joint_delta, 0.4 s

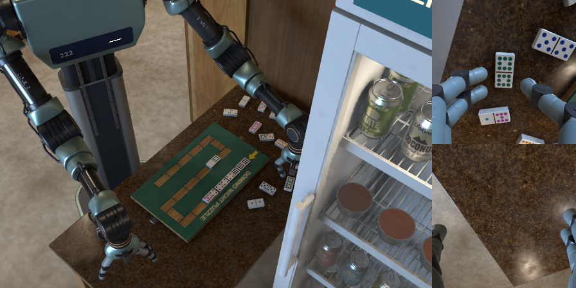R joints 33 -14 57 -12 -91 -82, 580 -107 110, 0 0 -100, 0 100 0, 126, tips 0 -75 146, 12 74 147, -12 74 147. L joints 16 30 63 29 -83 34, 478 480 54, -1 -1 -100, -68 -73 1, 37, tips 0 27 145, 12 -26 147, -12 -26 147. Torso joints 823. Base. Camera 1235 -139 1398, -57 26 -78, 42 91 0

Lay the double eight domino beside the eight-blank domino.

R500500499500500500500i500500500m500500500 L501495492493509498499t500499500i500500500m500500500 B500500500
